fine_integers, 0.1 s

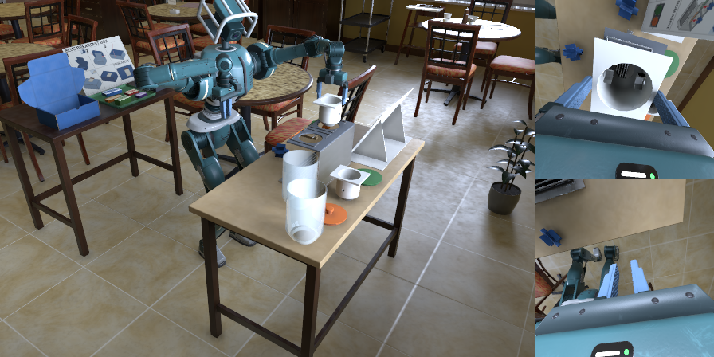R 330 -279 307, 0 0 -100, 15 -99 0, 22. L 570 106 330, 0 0 -100, 99 16 0, 105. Base. Camera 1598 -1403 1009, -58 63 -51, 73 68 1
32954,-27908,30734,31325,2352,53,2228,56975,10632,32958,-20322,-23916,-14,10530,0,0,0

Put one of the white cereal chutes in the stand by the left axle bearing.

32937,-27912,30740,31332,2353,55,2228,56883,10534,31458,-20466,-23874,82,9557,-10,-2,-2
